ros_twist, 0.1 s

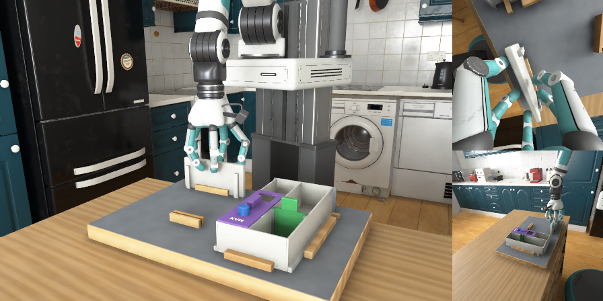R 400 181 99, 0 0 -100, 60 -80 0, 86, tips 0 -64 146, 25 -8 147, 15 22 147, -37 51 147, -22 -7 147. Base. Camera 884 801 327, -63 -74 -25, -76 65 -2

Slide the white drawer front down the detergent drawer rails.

twist: {linear: {x: 0.000, y: 0.000, z: 0.000}, angular: {x: 0.00, y: 0.00, z: 0.00}}
gripper: {position: 0.084}
thumb: {thumb_x: 0.000, thumb_y: 0.000, thumb_z: 0.000}
index: {index_x: -0.053, index_y: 0.013, index_z: -0.008}
middle: {middle_x: -0.034, middle_y: -0.044, middle_z: 0.008}
ring: {ring_x: 0.000, ring_y: 0.000, ring_z: 0.000}
little: {little_x: 0.049, little_y: 0.015, little_z: 0.000}
cmd_vel: {linear: {x: 0.000, y: 0.000}, angular: {z: 0.00}}
